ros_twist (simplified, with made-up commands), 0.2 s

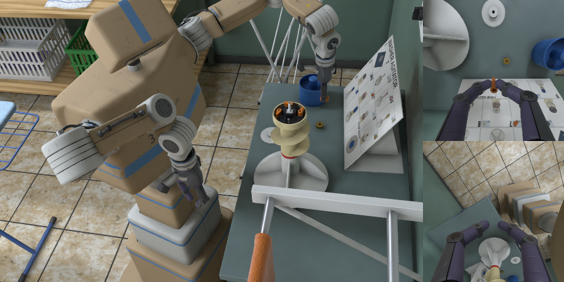R 300 -199 347, 0 0 -100, -96 27 0, 14, tips 0 -15 146, 0 15 147. L 404 435 205, 0 0 -100, -37 93 0, 4, tips 0 11 146, 0 -10 147. Base. Camera 814 -750 1325, -42 55 -72, 86 50 -13

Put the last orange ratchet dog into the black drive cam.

right_twist: {linear: {x: 0.000, y: 0.000, z: 0.000}, angular: {x: 0.00, y: 0.00, z: 0.00}}
right_gripper: {position: 0.014}
right_thumb: {thumb_x: 0.000, thumb_y: 0.000, thumb_z: 0.000}
right_index: {index_x: 0.000, index_y: 0.000, index_z: 0.000}
left_twist: {linear: {x: 0.057, y: -0.084, z: 0.088}, angular: {x: -0.01, y: 0.00, z: -1.05}}
left_gripper: {position: 0.000}
left_thumb: {thumb_x: 0.000, thumb_y: 0.000, thumb_z: 0.000}
left_index: {index_x: 0.000, index_y: 0.000, index_z: 0.000}
cmd_vel: {linear: {x: 0.000, y: 0.000}, angular: {z: 0.00}}
